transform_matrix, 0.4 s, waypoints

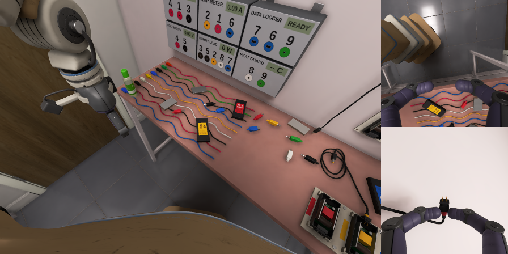R 462 -425 878, 96 8 26, -27 41 87, 9, tips 0 -14 130, 0 12 130. L 289 231 206, 0 0 -100, 64 77 0, 32, tips 0 25 130, 0 -24 131. Base. Head 9 54. Camera 88 10 525, 58 9 -81, 16 -99 0
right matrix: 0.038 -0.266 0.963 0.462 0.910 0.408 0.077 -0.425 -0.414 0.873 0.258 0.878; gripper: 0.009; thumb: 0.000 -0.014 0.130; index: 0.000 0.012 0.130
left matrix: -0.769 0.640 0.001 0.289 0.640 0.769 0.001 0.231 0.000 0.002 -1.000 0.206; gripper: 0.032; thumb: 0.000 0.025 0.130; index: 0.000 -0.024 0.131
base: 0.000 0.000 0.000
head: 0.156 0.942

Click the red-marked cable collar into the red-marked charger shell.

right matrix: 0.038 -0.267 0.963 0.461 0.909 0.409 0.078 -0.426 -0.414 0.873 0.258 0.878; gripper: 0.000; thumb: 0.000 -0.006 0.126; index: 0.000 0.000 0.123
left matrix: -0.768 0.640 0.002 0.288 0.640 0.768 0.002 0.231 0.000 0.002 -1.000 0.207
base: -0.045 -0.076 -0.019
